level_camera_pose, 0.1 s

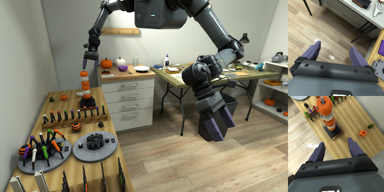R -395 314 1162, -11 84 -53, -99 -6 11, 73. L 272 318 436, 45 77 -46, -71 0 -70, 94. Base. Camera 1297, 1 42 91, 100 -2 0
R401579540489584447401494511073 L568580359545577454429500430094 B500500500

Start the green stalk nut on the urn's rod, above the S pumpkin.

R402584551482589458402488517073 L568579359
